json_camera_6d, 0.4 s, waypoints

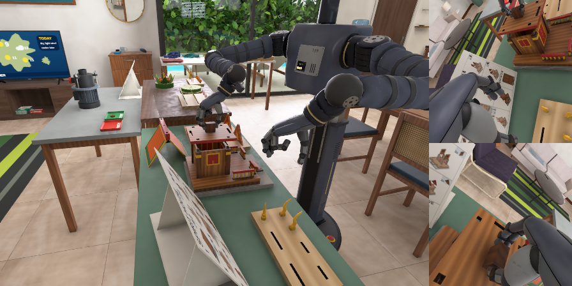R -18 -70 1003, -1 89 45, -97 9 -21, 34, tips 15 22 124, 23 71 125, 6 70 125, -10 43 56, -22 42 51. L 191 34 680, -1 90 44, 85 24 -47, 68, tips 15 -5 125, 24 -88 125, 6 -88 125, -10 -40 66, -22 -39 59. Base. Camera 632, 1 -90 -44
{"right": {"position": [-0.018, -0.070, 1.003], "rotation": [0.230, 0.440, -0.868, -0.973, 0.091, -0.211], "gripper": 0.034, "thumb": [0.015, 0.022, 0.124], "index": [0.023, 0.071, 0.125], "middle": [0.006, 0.070, 0.125], "ring": [-0.010, 0.043, 0.056], "little": [-0.022, 0.042, 0.051]}, "left": {"position": [0.191, 0.034, 0.680], "rotation": [0.526, -0.372, 0.765, 0.850, 0.239, -0.469], "gripper": 0.068, "thumb": [0.015, -0.005, 0.125], "index": [0.024, -0.088, 0.125], "middle": [0.006, -0.088, 0.125], "ring": [-0.010, -0.040, 0.066], "little": [-0.022, -0.039, 0.059]}, "base": [0.000, 0.000, 0.000]}

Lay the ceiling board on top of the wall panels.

{"right": {"position": [-0.018, -0.059, 1.010], "rotation": [0.231, 0.436, -0.870, -0.973, 0.090, -0.213], "gripper": 0.019, "thumb": [0.018, 0.055, 0.113], "index": [0.022, 0.053, 0.120], "middle": [0.005, 0.054, 0.119], "ring": [-0.010, 0.043, 0.056], "little": [-0.021, 0.042, 0.051]}, "left": {"position": [0.191, 0.034, 0.681], "rotation": [0.526, -0.372, 0.765, 0.850, 0.239, -0.469], "gripper": 0.068, "thumb": [0.015, -0.005, 0.125], "index": [0.024, -0.089, 0.125], "middle": [0.006, -0.088, 0.125], "ring": [-0.010, -0.040, 0.066], "little": [-0.021, -0.040, 0.059]}, "base": [0.000, 0.000, 0.000]}
